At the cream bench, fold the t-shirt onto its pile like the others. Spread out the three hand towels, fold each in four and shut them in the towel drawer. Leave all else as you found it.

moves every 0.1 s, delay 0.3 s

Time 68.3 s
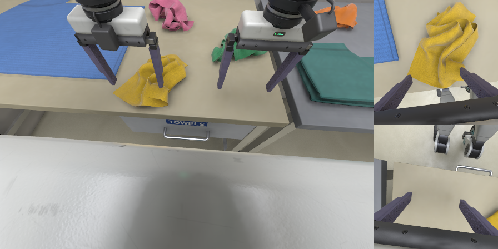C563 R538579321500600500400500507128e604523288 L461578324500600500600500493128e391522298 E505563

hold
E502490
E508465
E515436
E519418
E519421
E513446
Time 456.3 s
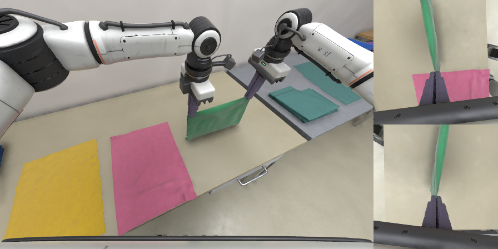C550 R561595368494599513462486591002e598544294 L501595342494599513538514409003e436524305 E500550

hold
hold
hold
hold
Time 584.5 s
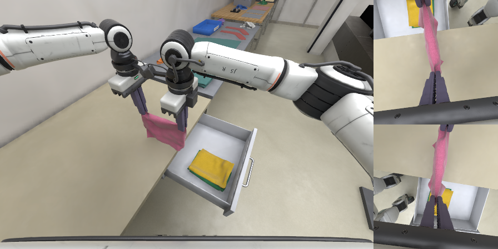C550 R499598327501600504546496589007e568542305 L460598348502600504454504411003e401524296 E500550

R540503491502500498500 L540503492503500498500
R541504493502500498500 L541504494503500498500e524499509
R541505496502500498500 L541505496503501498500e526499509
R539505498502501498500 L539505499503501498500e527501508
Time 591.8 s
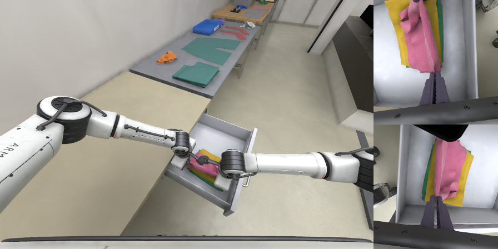C550 R536661306510598517546480587006e600575281 L497667327509598518454520414003e430559302 E500550

R499513497499500501500 L498510497499500501500
R499508498 L499506498
hold
hold
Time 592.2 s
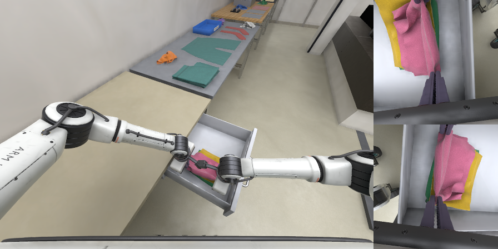C550 R535668304508598516546482587006e599577280 L496672325509598516454518413003e431562301 E500550

R499501497 L499501497
R498503494 L497502495
R498503493 L497502494
R498502494500500500504 L497501495499500500510
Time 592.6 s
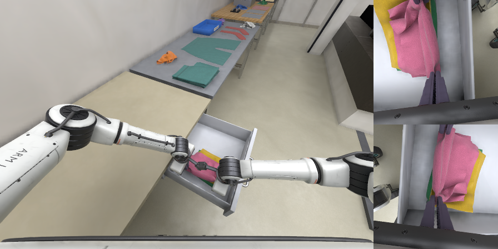C550 R535669304508598516546482587006e599578280 L496673324508598516454518413003e431562301 E500550

R498501495499500500500 L497500496499500500507
R498500496498500500512 L498500496499500501513
R498500497498500501500 L498500497
R498500497499500501508 L498500497498500501512
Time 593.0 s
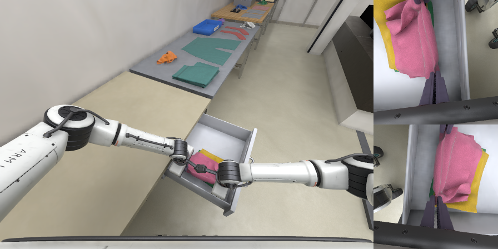C550 R534670301508599515546483587009e598579279 L495673322508599515454517413003e429562301 E500550

R498499496499500501500 L498499497
R498498496498500501500 L499498497498500501513
R498493497497500502500 L499493497497500502500
R498488498496500502500 L499487497496500502500
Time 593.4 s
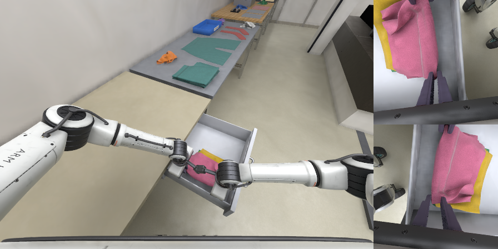C550 R533670299507599513546485587026e599579279 L494673320507599513453515413023e429562301 E500550

R500483499496500502500 L499481498496500502500
R501479501497500501503 L500476500497500502504e499483504
R501475502498500501500 L501470502498500501500e498479505
R502473504498500501500 L502465502498500501500e497477505
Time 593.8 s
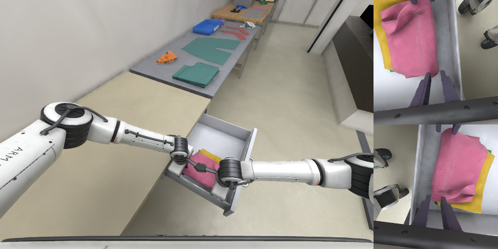C550 R532665298504600508547491588026e601576279 L493668319504600508453509412025e429559302 E500550

R504474506498500501500 L501463503498500501500
R504474509 L502461504498500501500
R507475512499500500500 L503459506
R508478514498500500500 L504460506499500501500
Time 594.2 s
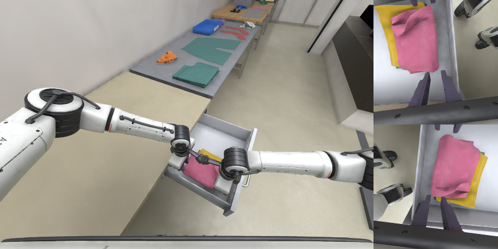C550 R533655299502600505547494588029e604571281 L494655320503600505453506412029e428549304 E500550

R505487510 L502475504
L501492501499500500500
hold
hold
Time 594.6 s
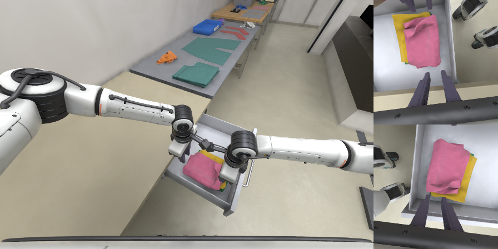C550 R536645305502600503547497588029e606566282 L495637323501600504453504412029e426541305 E500550

hold
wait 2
R500501500
hold
hold
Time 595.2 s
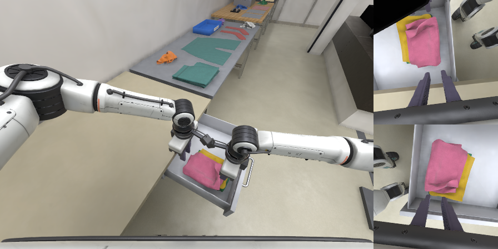C550 R536645305502600503547496588029e606566282 L495637322502600503453503412029e426541305 E500550

hold
R508495501501493499500 L494493498500499500500e495491499
R516491503503486498500 L488486495499498500500
R519490503503484498500 L486483493499498501500
R519491503503484498500 L486484493499498501500
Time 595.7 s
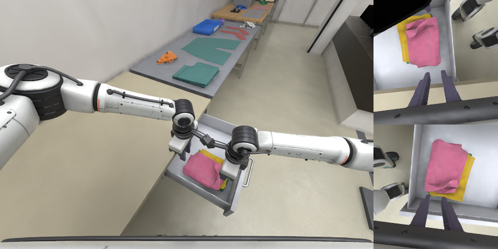C550 R537644305502600504543496590029e607565281 L494636322502600503454503411029e425540305 E500550

R519493503503484498500 L485485494
R519494503503484498500 L485485494499499500500
R518496502503484498500 L486486493499498500500
R519497502503485498500 L486488493499498501500
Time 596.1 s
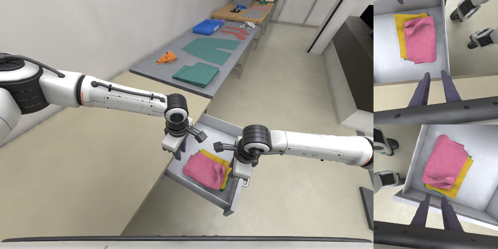C550 R545640306503600509522491597029e614560277 L489630320501600502456502410029e418535304 E500550

R519498502503485498500 L485489493498498501500
R520499502503484498500 L485489494499498501507
R521501500504484499500 L484490493499498500500
R522503499505485500500 L484491492499498500512
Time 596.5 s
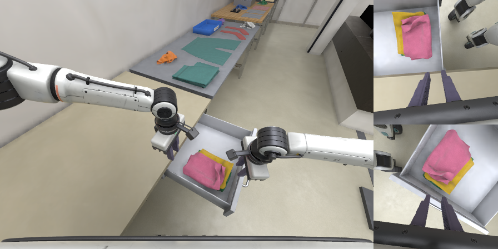C550 R553639308503599515498485599029e620555270 L482624317500600501458501409029e411531301 E500550

R523504498505485501500 L483492492500497501500
R525506498504484501497 L483492492500497501516e485491492
R525508498504484500500 L483492492500497500500e484491491
R524509498505484500500 L483492492500497500504
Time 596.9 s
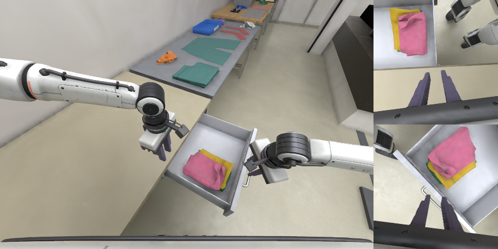C550 R562639308500598522474479594029e628551258 L475619313500600500461500408040e404529298 E500550

R523510498505484501500 L482493492
R522511499504485501500 L483494493499498500505
R519512500504485501500 L483494493499497500500
R516512502505484500497 L483494493500497500505
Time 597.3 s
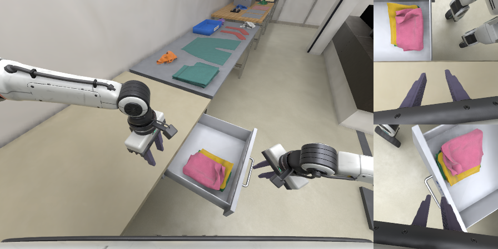C550 R573643307493596528452472583026e633546245 L467616310500600501466501406050e396526293 E500550

R513513503505484500500 L484495494500498501500
R509514505504486501500 L484495494500498501503
R505516508503488501500 L485496494500498500500
R501518509502489501500 L485496495500498500503
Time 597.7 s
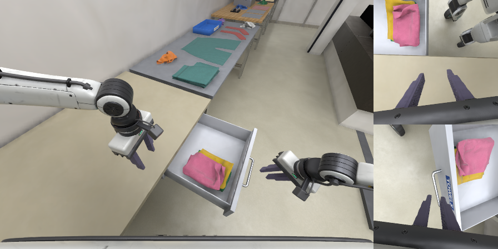C550 R581648307484594532434466567023e634544239 L460613307500600500469500405060e389525288 E500550

R497522509502490501500 L485496496499498500500
R494525511502491501500e494511522 L485496496499497500503
R492527513502491501500 L486497496
R491525514502492501500 L487498497500498501500
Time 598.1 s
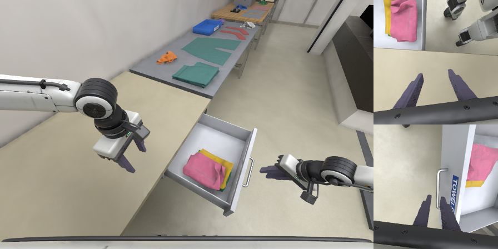C550 R583656311476592532424462552023e633547243 L453611304500600500472501404066e382525282 E500550

R494516507501495501500 L492499499e496498495
Le499496499
hold
hold
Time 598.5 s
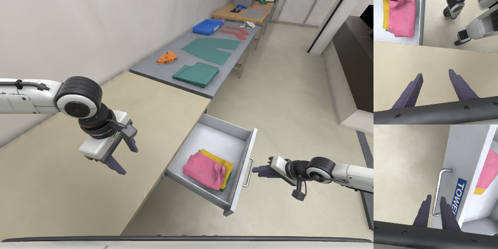C550 R579667316471590531418459541023e630552253 L447610303500600500476500403069e378524278 E500550

R500500501
hold
R498505501
R495514504
R494518506
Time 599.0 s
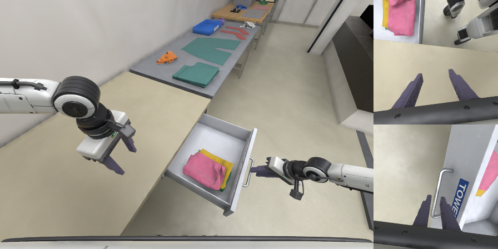C550 R579668316470590531418459540023e629552253 L447610303500600500476500403069e379524278 E500550

R495517506
R497513504500500500497
R498508502
R498504502500500499497
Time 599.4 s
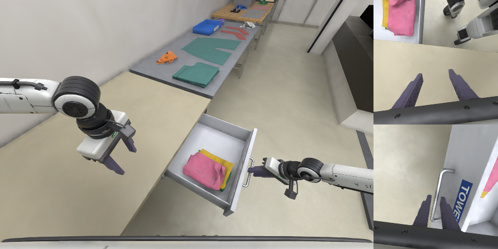C550 R577674318470590531418459540023e627557257 L447610303500600500476500403069e379524278 E500550

R499501501500500499497
R500500500
hold
R501500500500500500479
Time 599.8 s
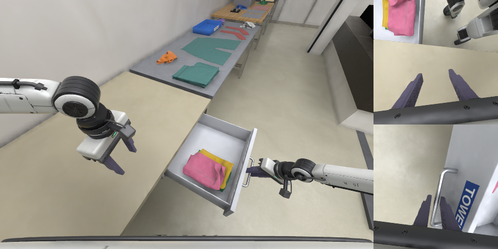C550 R576677319471590531418460540020e625559259 L447610303500600500476500403069e379524278 E500550

R500500500
hold
hold
hold
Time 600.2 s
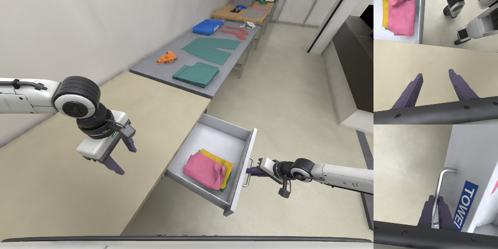C550 R576677319471590531418459541012e626559259 L447610303500600500476500403069e379524278 E500550

hold
R498501502
R494501504
R489501506 L500500500
R484501509
R479500512
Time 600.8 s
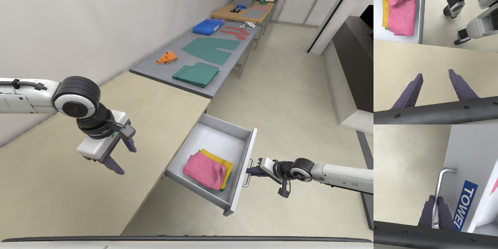C550 R576677320472591530418460542012e625559259 L447610303500600500476500403069e379524278 E500550

R477500513
R475500514
R473500515
R471500516
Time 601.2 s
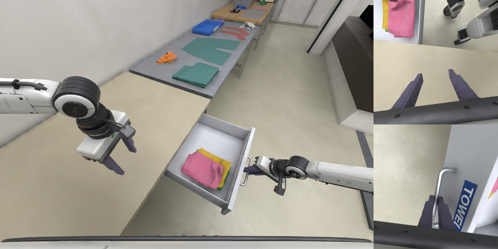C550 R572677322473591530418461543012e623561262 L447610303500600500476500403069e379524278 E500550

R470500516
R469500517
R467500517
R466500518
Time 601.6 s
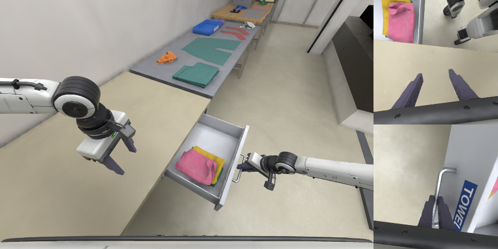C550 R564677326473591530418462543012e619565266 L447610303500600500476500403069e378524278 E500550

R466500518
R466500518
R465500518e480507519
R465500518
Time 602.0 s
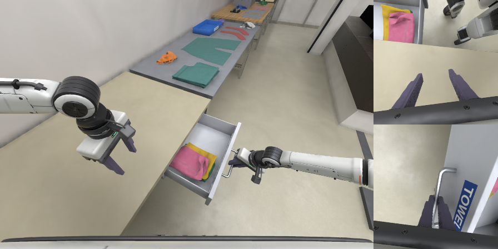C550 R552677333473591530418462543012e613569272 L447610303500600500476500403069e378524278 E500550

R465500518
R466500517
R466500517
R467500516
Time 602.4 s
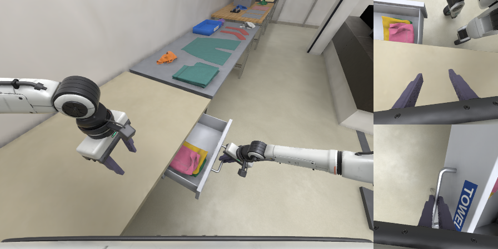C550 R540677339473591530418462543012e605571279 L447609303500600500476500403069e378524278 E500550

R467500516
R468500515
R469500515
R471500513
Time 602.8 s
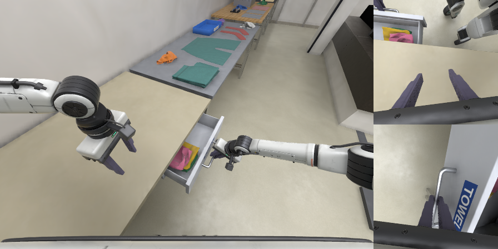C550 R531677344473591530418461543012e596574285 L447609303500600500476500403069e378524278 E500550

R473500512
R474500511
R476500511
R477500510
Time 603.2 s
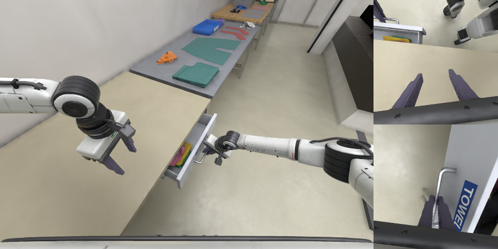C550 R521677349473591530418461543012e588576289 L447609303500600500476500403069e378524278 E500550

R479500509
R480500508
R481500507
R481500507
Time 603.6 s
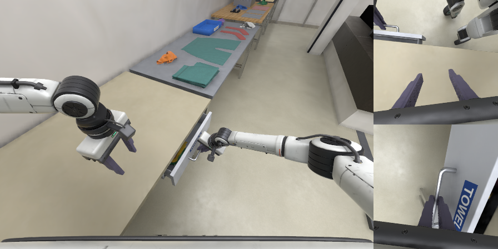C550 R514677353473591530418461543012e581577291 L447609303500600500476500403069e378524278 E500550

R482500506
R486500504
hold
hold
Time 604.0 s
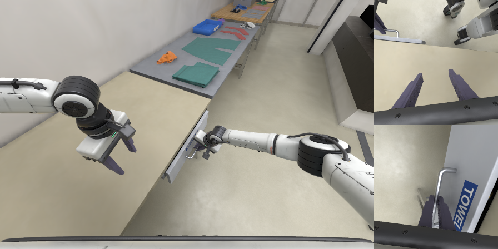C550 R510677355473591531418461543012e576577292 L447609303500600500476500403069e378524278 E500550

hold
R489500503
R486500504
R485500505
R485500505
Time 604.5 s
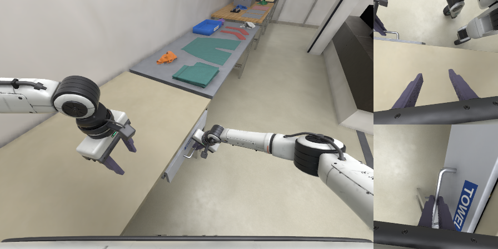C550 R508677356472591531418461543012e575577293 L447609303500600500476500403069e378524278 E500550

R486500505
R486500504
R486500504
R486500504
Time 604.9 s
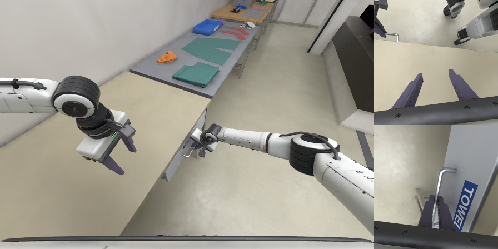C550 R506677357472591531418461543012e572578293 L447609303500600500476500403069e378524278 E500550

R488500503
R489500503
hold
hold
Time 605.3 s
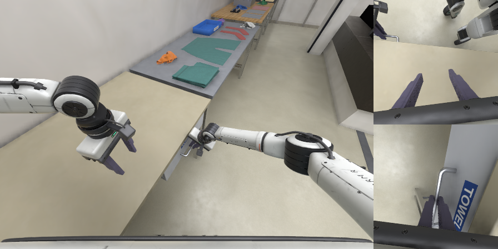C550 R504677358473591530418461543012e570578294 L447609303500600500476500403069e378524278 E500550

R487500504
R486500504
hold
R486499504502497503500
hold
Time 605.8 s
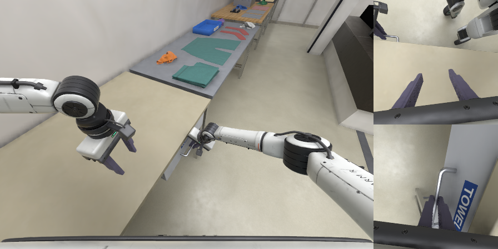C550 R504677359474592530418462543012e569578294 L447609303500600500476500403069e378524278 E500550

hold
R492499502
R497499500502497503510
R499499500
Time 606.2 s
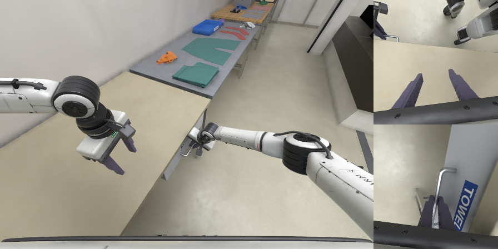C550 R504677359473591530418462543012e569578294 L447609303500600500476500403069e378524278 E500550

R500499499501498501511
R502496497
R503492496
R505487496
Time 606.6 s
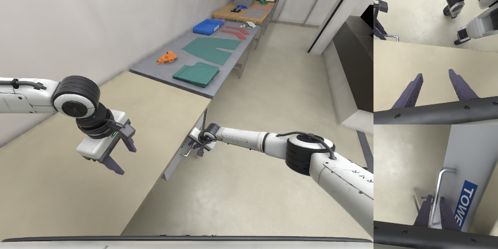C550 R504676358471590531418460541023e572578293 L447610303500600500476500403069e379524278 E500550

R506483494
R507480493
R508479491500500500511
R512478488
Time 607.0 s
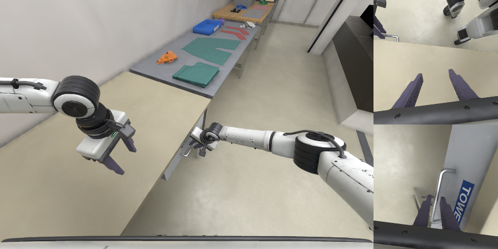C550 R506671356471590531418459540023e578575293 L447610303500600500476500403069e379524278 E500550

R517477485499500500521
R520476483
R521475481499500500509
R519475479497503498500
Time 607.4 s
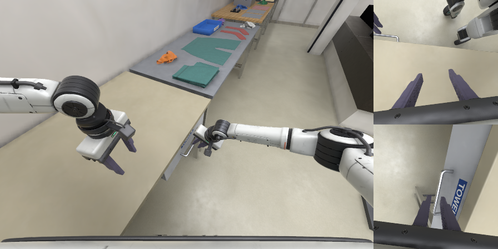C550 R512661351471590531418459540044e589569291 L447610303500600500476500403069e379524278 E500550

R517474479495507496509e516481497
R516474477493509495500
R515474475493509495509
R513473474493509495500
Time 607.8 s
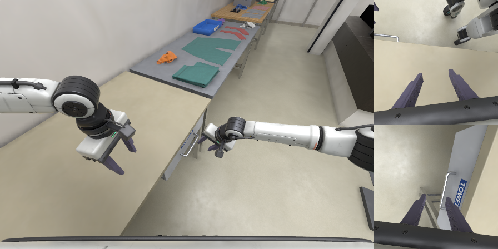C550 R520649342475592530419463546062e600562288 L447610303500600500476500403069e378524278 E500550

R512472472492510495509
R511472471492510494500
R509473472493508495500
R505483482496505497500
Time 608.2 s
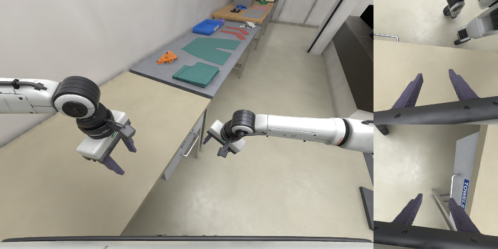C550 R528636329487597522426476563080e604555287 L447610303500600500476500403069e379524278 E500550

hold
hold
hold
hold
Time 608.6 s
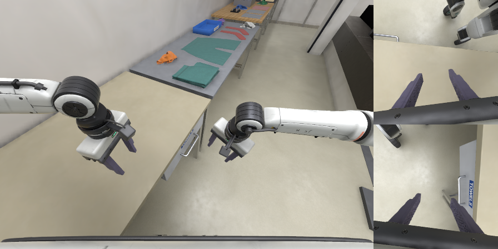C550 R530630322492598518429482568080e606552288 L447610303500600500476500403069e379524278 E500550

hold
hold
hold
hold
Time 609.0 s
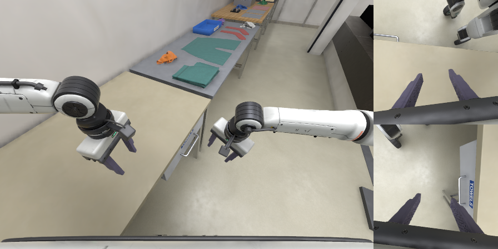C550 R529630322492598518429482568080e605552288 L447610303500600500476500403069e379524278 E500550

hold
hold
hold
hold
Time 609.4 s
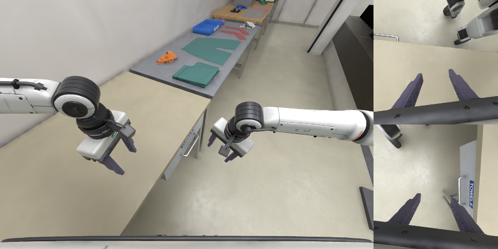C550 R529630322492598517429482568080e605552288 L447610303500600500476500403069e379524278 E500550

done
